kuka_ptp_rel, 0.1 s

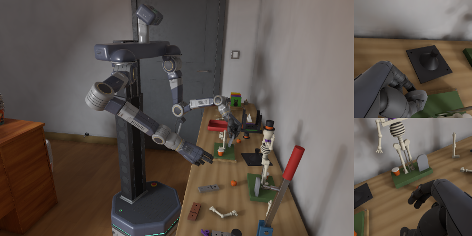R joints 61 80 -126 88 -65 -6 -150, 561 -196 91, 21 74 -64, 96 -27 0, 43, tips 15 18 124, 24 76 125, 6 76 125, -10 41 66, -22 39 59. L joints 7 16 -6 91 22 -66 46, 566 120 77, 16 -71 -68, -85 -45 26, 0, tips 16 -36 124, 16 -56 125, 7 -45 63, -10 -42 56, -22 -41 51. Torso joints 606. Base. Camera 1001 -1088 648, -52 78 -35, 83 56 1

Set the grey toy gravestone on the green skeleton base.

L: PTP_REL {A1 0.10, A2 -0.01, A3 0.05, A4 0.18, A5 0.06, A6 -0.20, A7 -0.09}
